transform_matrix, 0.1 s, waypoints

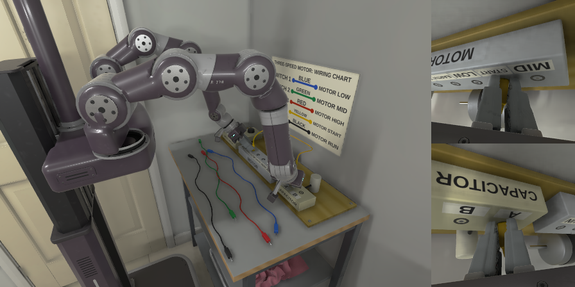R 574 -218 69, 55 38 -75, -56 83 0, 11. L 575 69 68, 55 -39 -74, 58 82 0, 11. Base. Camera 97 -730 610, 31 82 -49, 92 -39 -6
right matrix: -0.620 -0.562 0.547 0.574 -0.419 0.827 0.375 -0.218 -0.664 0.003 -0.748 0.069; gripper: 0.011
left matrix: -0.607 0.578 0.545 0.575 0.430 0.816 -0.386 0.069 -0.668 0.000 -0.744 0.068; gripper: 0.011
base: 0.000 0.000 0.000

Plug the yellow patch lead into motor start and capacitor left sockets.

right matrix: -0.620 -0.561 0.549 0.574 -0.419 0.828 0.373 -0.218 -0.663 0.001 -0.748 0.068; gripper: 0.022
left matrix: -0.609 0.579 0.543 0.574 0.432 0.816 -0.385 0.070 -0.666 0.000 -0.746 0.069; gripper: 0.022
